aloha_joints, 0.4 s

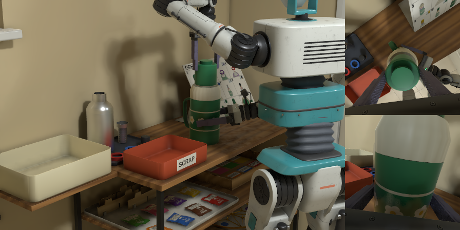R joints 43 19 -87 87 -62 -10 -70, 470 174 94, 44 88 -18, 89 -45 0, 123. L joints 123 34 -111 96 117 -86 60, 461 156 312, 0 0 -100, 6 -100 0, 87. Torso joints 397. Base. Camera -1477 1136 725, 88 -38 -27, -40 -92 0
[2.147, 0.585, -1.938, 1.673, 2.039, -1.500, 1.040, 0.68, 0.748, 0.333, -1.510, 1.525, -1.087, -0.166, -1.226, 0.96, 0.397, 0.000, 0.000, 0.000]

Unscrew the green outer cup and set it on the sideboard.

[2.243, 0.540, -2.075, 1.662, 2.132, -1.427, 1.926, 0.60, 0.750, 0.333, -1.513, 1.528, -1.083, -0.168, -1.227, 0.88, 0.396, 0.000, 0.000, 0.000]
